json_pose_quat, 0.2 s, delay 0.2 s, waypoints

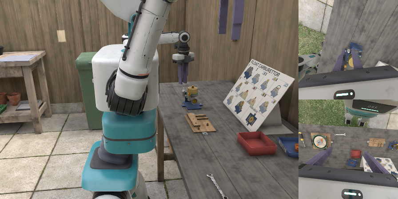R 361 -94 1342, 0 0 -100, 0 100 0, 128. L 317 564 990, 0 0 -100, 82 57 0, 24. Base. Camera 107 -919 1437, 1 94 -35, 100 -2 -2
{"right": {"position": [0.361, -0.094, 1.342], "rotation": [0.001, 0.001, 1.000, 0.001], "gripper": 0.128}, "left": {"position": [0.317, 0.564, 0.990], "rotation": [0.002, -0.462, -0.887, -0.001], "gripper": 0.024}, "base": [0.000, 0.000, 0.000]}

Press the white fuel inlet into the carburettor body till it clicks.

{"right": {"position": [0.360, -0.094, 1.342]}, "left": {"position": [0.274, 0.620, 1.043], "rotation": [0.001, -0.461, -0.887, -0.002], "gripper": 0.070}}
